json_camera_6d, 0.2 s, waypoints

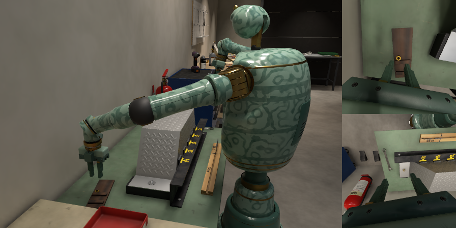R 268 -209 1644, -25 92 31, -7 30 -95, 60. L -309 247 1108, 1 95 31, 96 9 -28, 29. Base. Camera 667, 0 -95 -31
{"right": {"position": [0.268, -0.209, 1.644], "rotation": [0.967, 0.256, 0.010, -0.070, 0.300, -0.951], "gripper": 0.060}, "left": {"position": [-0.309, 0.247, 1.108], "rotation": [0.289, -0.301, 0.909, 0.957, 0.085, -0.276], "gripper": 0.029}, "base": [0.000, 0.000, 0.000]}

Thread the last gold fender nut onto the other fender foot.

{"right": {"position": [0.268, -0.209, 1.644], "rotation": [0.967, 0.255, 0.010, -0.070, 0.300, -0.951], "gripper": 0.060}, "left": {"position": [-0.309, 0.270, 1.116], "rotation": [0.044, -0.312, 0.949, 0.999, 0.009, -0.044], "gripper": 0.029}, "base": [0.000, 0.000, 0.000]}
